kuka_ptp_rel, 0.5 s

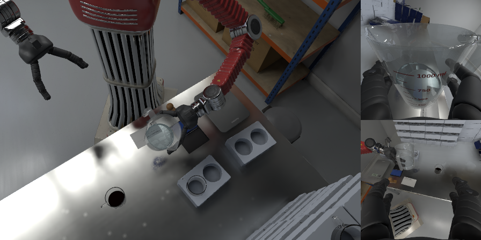R joints 49 41 -38 135 69 -78 106, 426 -50 371, 35 66 -66, 86 -51 -5, 126, tips 18 -74 147, 18 74 147, -18 74 147, -18 -74 147. L joints -10 51 -7 110 -68 30 -142, 479 257 184, 64 -72 -27, -66 -70 29, 111, tips 18 59 147, 18 -68 148, -18 -62 147, -18 57 147. Torso joints 507. Camera 863 338 1098, -45 -2 -89, -15 99 5

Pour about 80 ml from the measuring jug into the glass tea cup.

R: PTP_REL {A1 -0.08, A2 -0.02, A3 -0.07, A4 -0.01, A5 -0.11, A6 0.05, A7 -0.03}
L: PTP_REL {A1 24.86, A2 -14.03, A3 -17.47, A4 -18.84, A5 -3.76, A6 12.96, A7 5.37}
L: GRIP(96.0)
